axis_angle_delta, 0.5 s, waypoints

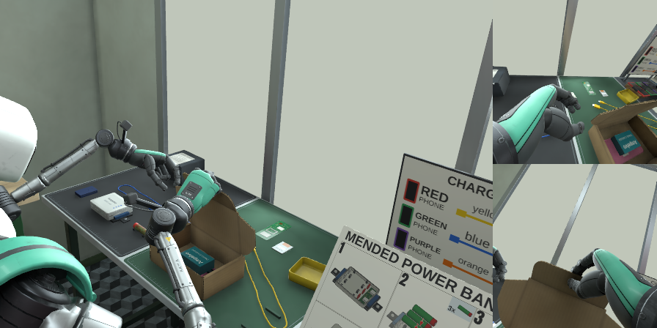R 570 0 231, 76 39 -51, 56 0 83, 0, tips 17 42 123, 22 56 126, 9 53 125, -10 41 58, -21 40 53. L 609 202 152, -1 -77 -64, -100 0 0, 25, tips 15 -27 125, 24 -67 125, 6 -67 126, -10 -40 66, -21 -39 60. Base. Camera -108 -773 751, 67 63 -40, 70 -71 5

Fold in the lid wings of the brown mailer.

right position: -1.0 0.1 -2.5; rotation: 0.00 -1.00 0.00 19.0; thumb: 0.1 2.3 -1.1; index: -0.2 -1.8 -0.7; middle: -0.4 -1.5 -0.9; ring: -0.1 0.3 -0.2; little: 0.0 0.1 -0.2
left position: 0.1 0.0 -0.1; thumb: 0.0 0.0 0.0; index: 0.0 0.0 0.0; middle: 0.0 0.1 0.0; ring: 0.0 0.0 0.0; little: 0.0 0.0 -0.1
base: 0.0 0.0 0.0
